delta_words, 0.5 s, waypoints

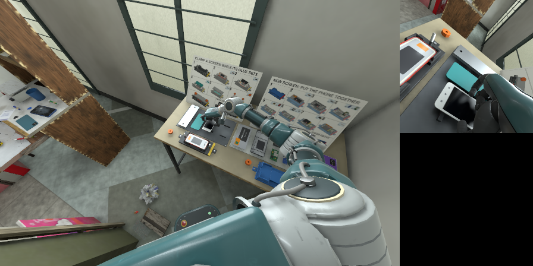R 62 664 490, 0 100 -1, -89 1 45, 31, tips 16 15 108, 16 79 109, 6 44 65, -10 42 57, -21 41 52. Base. Head -18 57. Camera 691, 0 84 54, 100 0 0

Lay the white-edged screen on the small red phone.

R left 17 up 35 near 23 tipnear 2 cw 20 tipleft 2 close 15t500504499i500496499m500500500r500500500l500500500 B500500500
